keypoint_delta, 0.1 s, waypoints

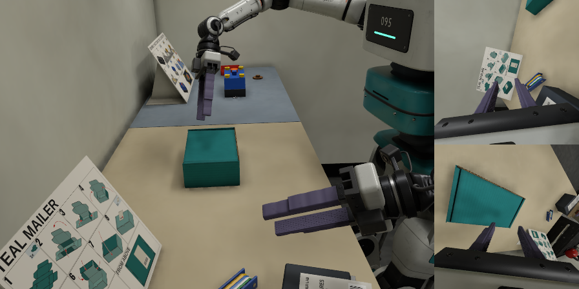R -57 378 1033, -11 84 -53, 28 -49 -83, 64. L 78 375 510, -91 34 21, 40 85 35, 46. Base. Camera 1358, -2 42 91, 100 5 0

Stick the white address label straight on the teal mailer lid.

R500500500 L512507480499495503501491511 B500500500
